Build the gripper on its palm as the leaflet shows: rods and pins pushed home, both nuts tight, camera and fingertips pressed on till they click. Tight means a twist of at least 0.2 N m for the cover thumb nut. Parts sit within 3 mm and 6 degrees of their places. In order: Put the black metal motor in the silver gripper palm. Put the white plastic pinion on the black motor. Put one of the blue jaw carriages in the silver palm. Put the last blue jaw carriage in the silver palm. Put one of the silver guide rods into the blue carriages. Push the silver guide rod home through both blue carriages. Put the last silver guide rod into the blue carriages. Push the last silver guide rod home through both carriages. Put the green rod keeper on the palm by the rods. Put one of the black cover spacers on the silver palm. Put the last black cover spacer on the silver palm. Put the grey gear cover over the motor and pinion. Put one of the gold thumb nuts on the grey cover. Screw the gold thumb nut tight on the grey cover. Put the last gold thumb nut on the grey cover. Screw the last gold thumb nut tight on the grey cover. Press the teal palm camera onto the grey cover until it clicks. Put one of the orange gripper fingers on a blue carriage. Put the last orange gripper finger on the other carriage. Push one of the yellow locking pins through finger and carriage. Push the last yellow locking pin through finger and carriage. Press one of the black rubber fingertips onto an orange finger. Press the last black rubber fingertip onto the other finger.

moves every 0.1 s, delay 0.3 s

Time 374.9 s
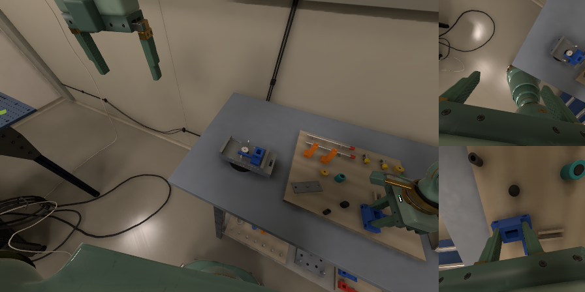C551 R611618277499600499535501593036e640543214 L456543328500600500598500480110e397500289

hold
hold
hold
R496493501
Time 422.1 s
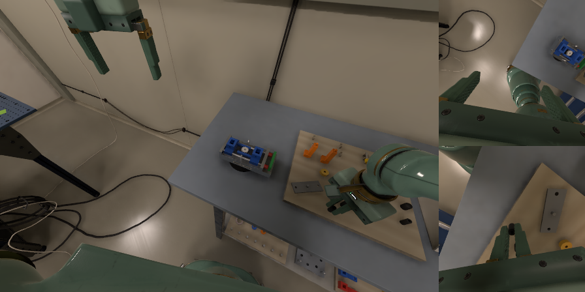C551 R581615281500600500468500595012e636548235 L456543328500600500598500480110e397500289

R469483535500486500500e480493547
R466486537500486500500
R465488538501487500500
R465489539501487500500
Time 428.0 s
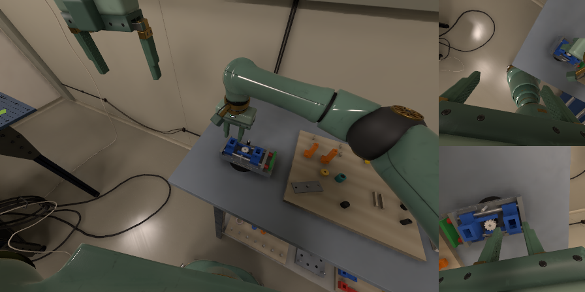C551 R514605337500600500410500544037e571549292 L456543328500600500598500480110e397500289

hold
R500504499
R500509499
R500513500
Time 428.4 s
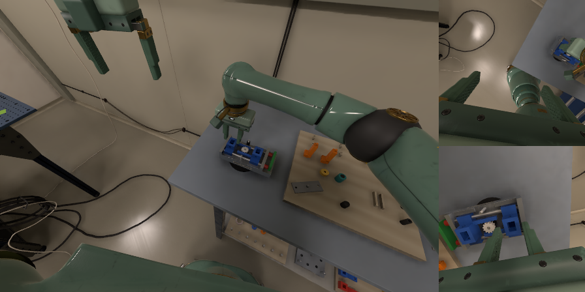C551 R514606337500600500410500544037e570550292 L456542328500600500598500480110e397500289

R500513500
R501509499
R503503498
R504501498
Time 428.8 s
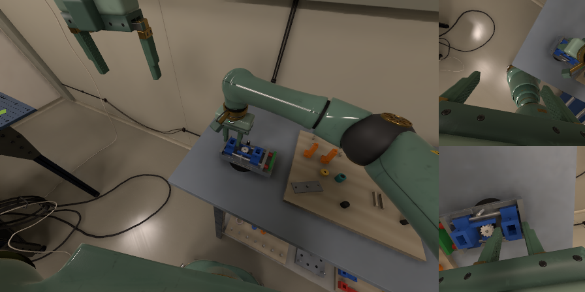C551 R514610337500600500410500544037e570552291 L456542328500600500598500480110e397500289

R504500498
hold
hold
hold
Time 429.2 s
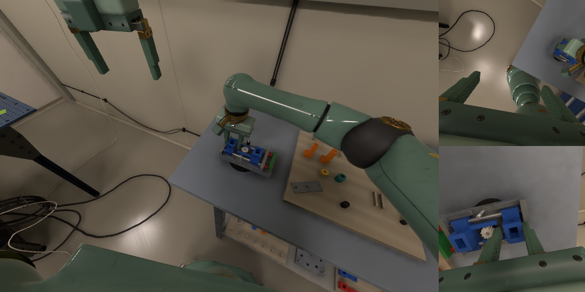C551 R515612337500600500410500544037e571554291 L456542328500600500598500480110e397500289

R499499500
R498499500
R498494500
R499489500
R500486499
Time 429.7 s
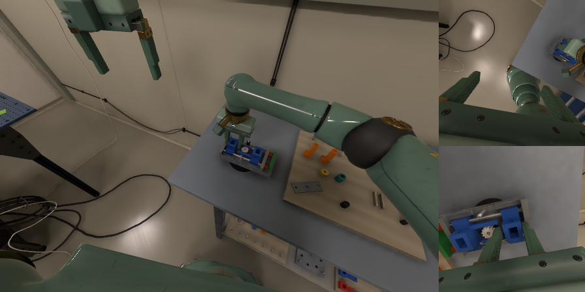C551 R515612337500600500410500544037e571554291 L456542328500600500598500480110e397500289

R501487499
hold
R500497500
hold
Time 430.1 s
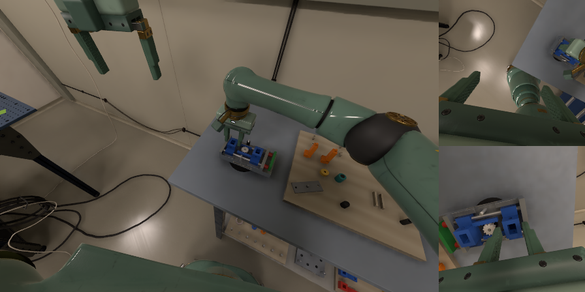C551 R515608337500600500410500544037e571552291 L456542328500600500598500480110e397500289

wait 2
R501500500500501500500 B499500501
R504500502 B498500504
R507499504500502500500 B496498509
R510499505500503500500 B493497513
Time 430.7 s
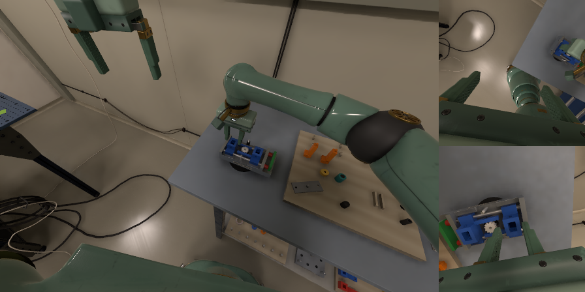C551 R515607337500600500410500544037e572551291 L456542328500600500598500480110e397500289

R514499506500503500500 B491496516
R515499507500504500500 B490496518
R516499508500504500500 B489496520
R517500508500504500500 B489496521
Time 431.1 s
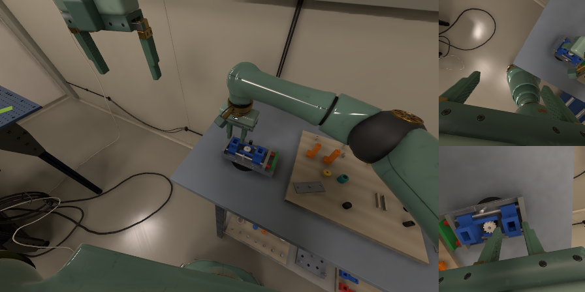C551 R517607338500600499411500546037e573551291 L456543328500600500598500480110e397500289

R517499507500504500500 B490495521
R515499506500504500500 B490495518
R513500505 B491496515
R509500503501502500500 B494498512
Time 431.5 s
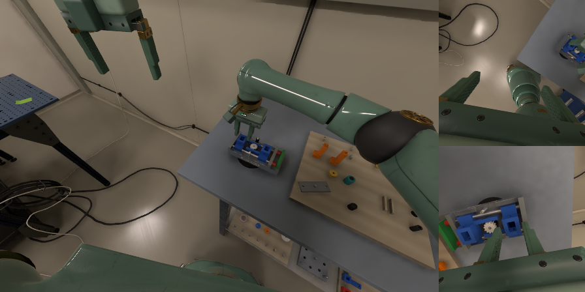C551 R524607342499600499414500551037e576551291 L456543328500600500598500480110e397500289

R505499502 B497499508
R503500502
hold
hold
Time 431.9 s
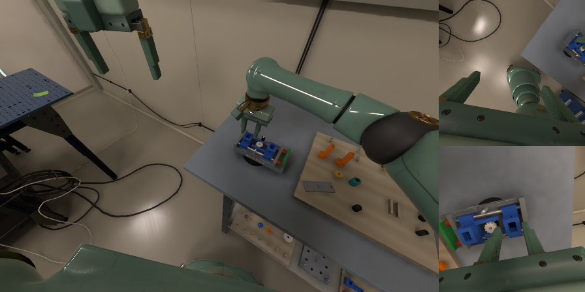C551 R530607344499600500416500555037e578551291 L456542328500600500598500480110e397500290

hold
R500498499
R503493497500502500500
R509488494500506500500
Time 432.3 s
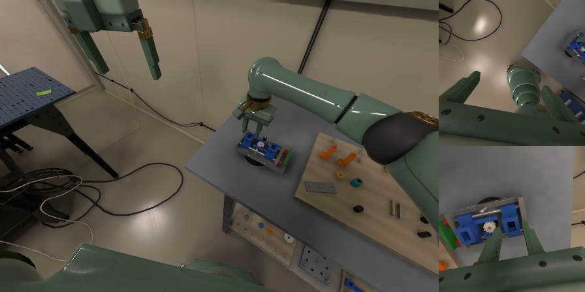C551 R530607345499600500417499555037e579551290 L456542328500600500598500480110e397500289

R521487486500511500500
R532489477500514500500
R541492471500517500500
R544496468499518500494
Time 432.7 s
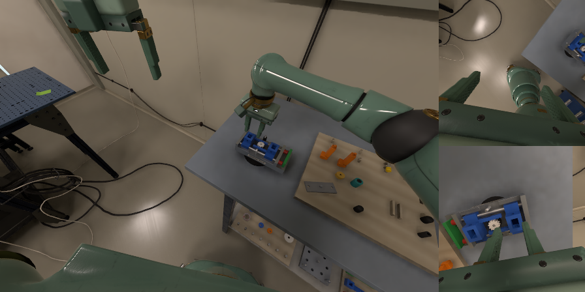C551 R533604343499600500420499560037e581549290 L456542328500600500598500480110e397500289

R545499467499518500500
R545500467499517500500
R545501468499517500500
R545501468499517500500
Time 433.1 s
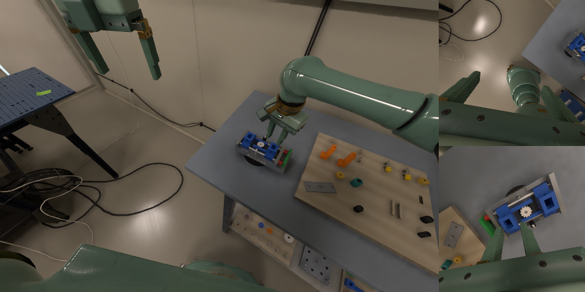C551 R548601332500600501435499576031e601546282 L456542328500600500598500480110e397500289

R545501468499517500500
R546500467499518500500
R546500467498518500500
R545501468499517500500
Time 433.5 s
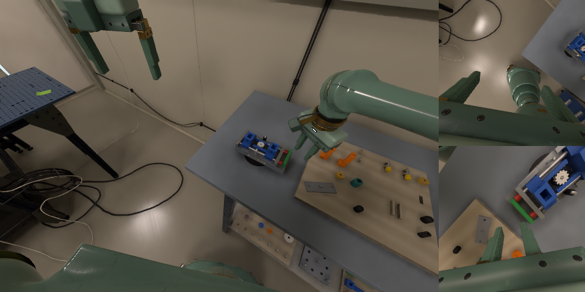C551 R569601317500600501459499591031e619544268 L456542328500600500598500480110e397500289

R545501468499517500500
R545501467499517500500
R546501467499518500500
R545501468499518500500
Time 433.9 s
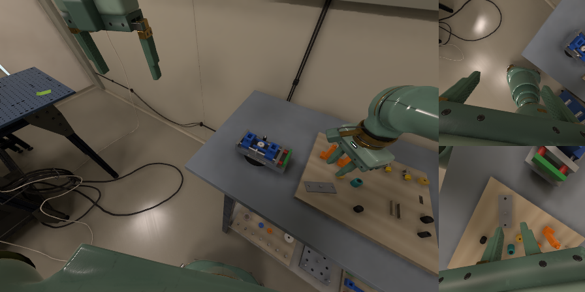C551 R586602305500600500480499598031e632543249 L456542328500600500598500480110e397500289

R545501468499517499500
R545500468499517499500
R546501468500517500500
R545502468500517500500
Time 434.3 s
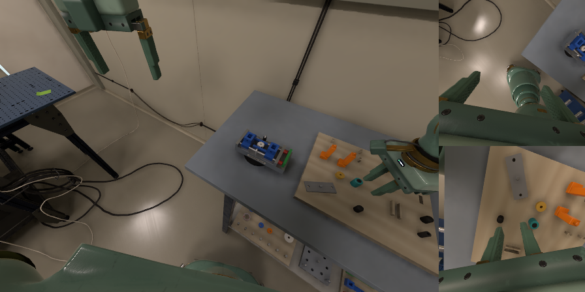C551 R607602290499600500509500600031e639541228 L456542328500600500598500480110e397500289

R544504468499518499500
R543506469499518499500
R536511474500516500500
R529516479500514500500
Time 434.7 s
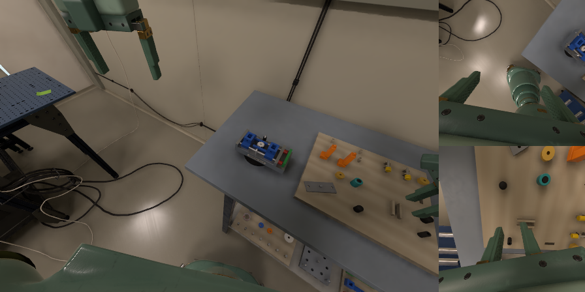C551 R624603279499600500531500595031e640539208 L456542328500600500598500480110e397500289

R516518488500509500500
R505516496
R501510500
R500503500
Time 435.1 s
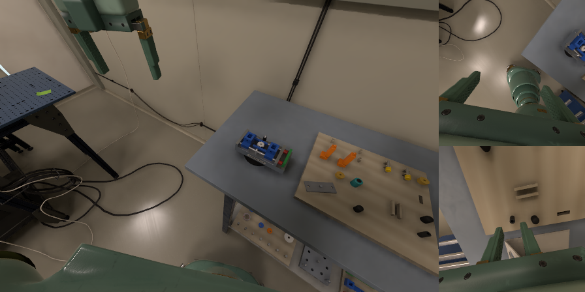C551 R640607267499600499553501585031e638537197 L456542328500600500598500480110e397500289

hold
hold
hold
R499505500
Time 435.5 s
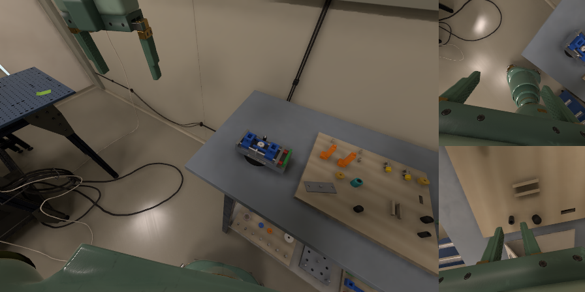C551 R641612266499600500556501583031e638537197 L456542328500600500598500480110e397500289

R499512500500500499500
R499517500
R499518501
R499515500
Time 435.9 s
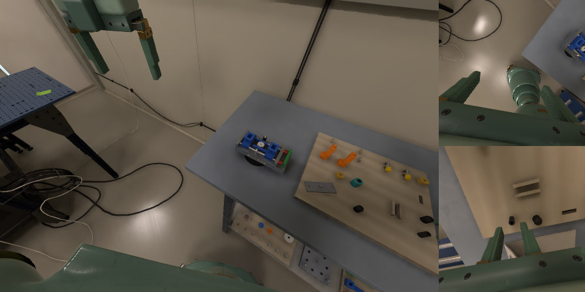C551 R641614266500600500556501583031e638537197 L456542328500600500598500480110e397500289

R500511499
R500505500
R500501500
hold
